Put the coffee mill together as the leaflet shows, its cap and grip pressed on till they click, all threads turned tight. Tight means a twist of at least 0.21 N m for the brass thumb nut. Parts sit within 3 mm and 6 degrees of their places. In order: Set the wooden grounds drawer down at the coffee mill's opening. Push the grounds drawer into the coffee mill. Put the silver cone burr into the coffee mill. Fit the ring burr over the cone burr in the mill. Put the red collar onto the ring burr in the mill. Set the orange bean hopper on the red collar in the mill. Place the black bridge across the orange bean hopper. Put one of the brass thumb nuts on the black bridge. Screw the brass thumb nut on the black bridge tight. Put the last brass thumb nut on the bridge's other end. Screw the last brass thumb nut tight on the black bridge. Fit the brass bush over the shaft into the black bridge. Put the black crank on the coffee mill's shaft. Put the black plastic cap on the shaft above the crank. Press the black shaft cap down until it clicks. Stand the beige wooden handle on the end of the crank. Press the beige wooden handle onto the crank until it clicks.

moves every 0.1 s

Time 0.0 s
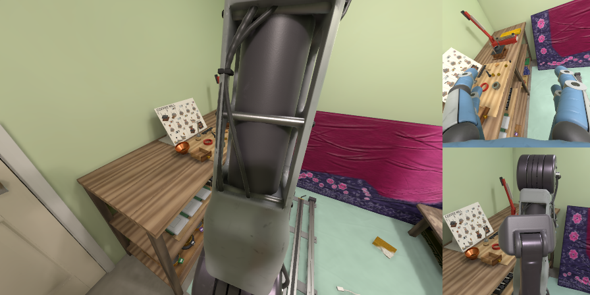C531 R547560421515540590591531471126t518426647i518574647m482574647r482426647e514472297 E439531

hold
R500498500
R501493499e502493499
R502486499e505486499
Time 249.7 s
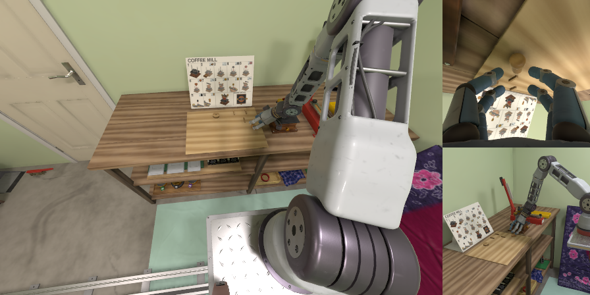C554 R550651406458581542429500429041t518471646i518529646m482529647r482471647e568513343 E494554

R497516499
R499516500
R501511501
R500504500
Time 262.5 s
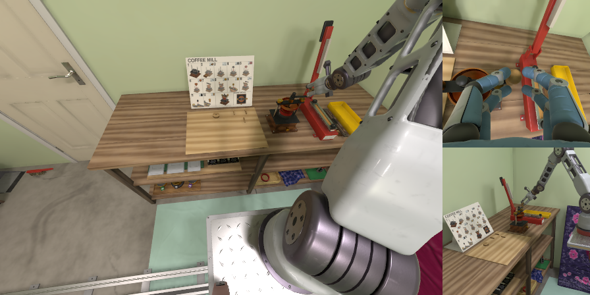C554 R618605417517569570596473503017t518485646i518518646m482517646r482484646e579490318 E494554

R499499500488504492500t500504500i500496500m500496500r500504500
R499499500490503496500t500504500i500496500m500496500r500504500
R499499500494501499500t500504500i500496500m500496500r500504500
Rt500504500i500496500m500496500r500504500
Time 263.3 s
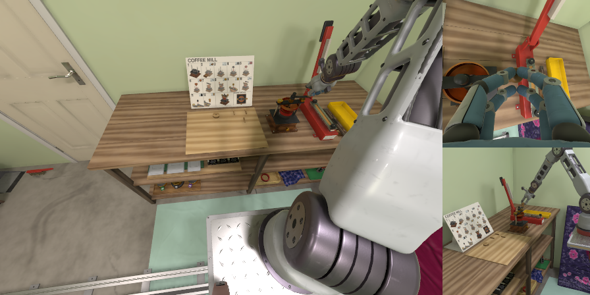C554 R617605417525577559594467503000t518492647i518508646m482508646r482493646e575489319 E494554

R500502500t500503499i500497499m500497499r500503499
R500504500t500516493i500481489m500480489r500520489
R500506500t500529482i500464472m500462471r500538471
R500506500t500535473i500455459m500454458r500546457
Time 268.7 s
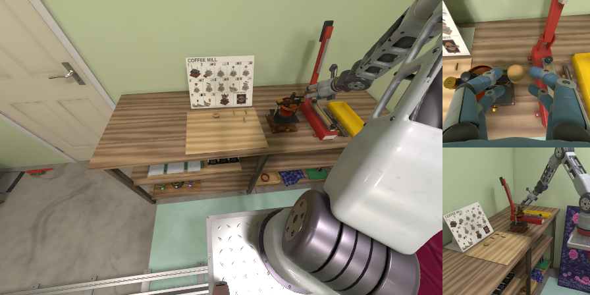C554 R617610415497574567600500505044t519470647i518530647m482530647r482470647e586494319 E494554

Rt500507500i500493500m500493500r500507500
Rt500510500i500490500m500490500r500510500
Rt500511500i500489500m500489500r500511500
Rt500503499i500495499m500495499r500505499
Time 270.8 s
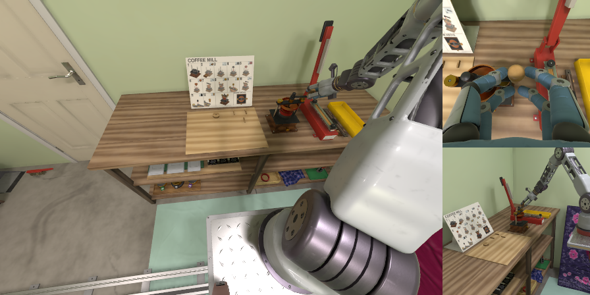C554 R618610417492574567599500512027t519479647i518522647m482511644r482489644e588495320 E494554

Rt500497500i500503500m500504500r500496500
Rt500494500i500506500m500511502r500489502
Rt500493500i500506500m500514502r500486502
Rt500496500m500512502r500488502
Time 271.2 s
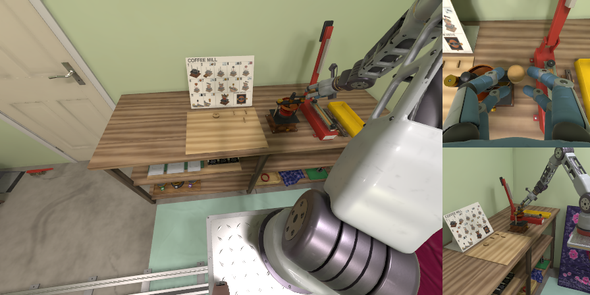C554 R618610417492574567599500512039t519472647i518527647m482522645r482478645e588495320 E494554

hold
Rm500504501r500496501
hold
hold
R500490499t500497500i500503500m500504500r500496500
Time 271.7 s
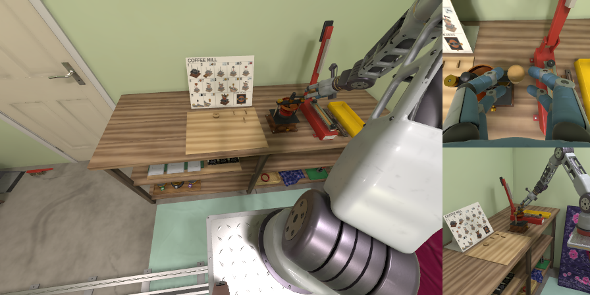C554 R618610417492574567599500512040t519472647i518528647m482527646r482473646e588495320 E494554

R499480497t500494500i500507500m500508500r500493500
R495473489t500491500i500509500m500510500r500490500
R491474481
R488475473
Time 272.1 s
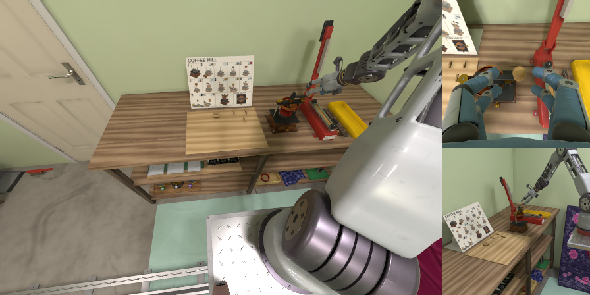C554 R616601413492574567599500512057t519463647i518536647m482536646r482464646e584488314 E494554

R488479471
R489483473
R491487479
R494493488
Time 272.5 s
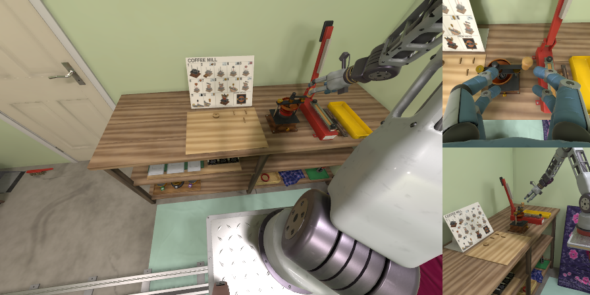C554 R611593402492574567599500511059t519462647i518537647m482537646r482462646e579480304 E494554

hold
hold
hold
R500500500
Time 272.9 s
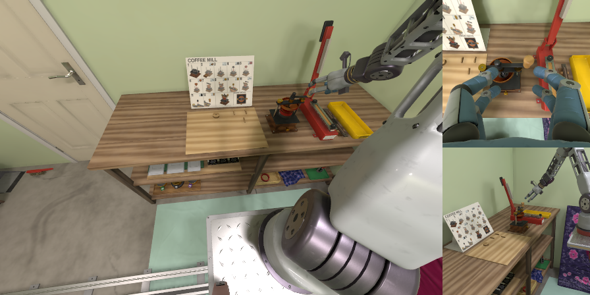C554 R610593401492574567599500512059t519462647i518537647m482537646r482462646e578479303 E494554

hold
hold
hold
hold
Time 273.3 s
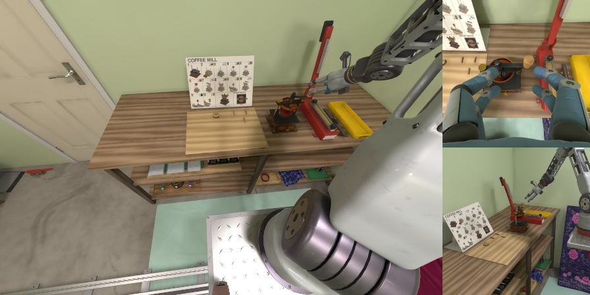C554 R610592401492574567599500512059t519462647i518537647m482537646r482462646e578479303 E494554

done
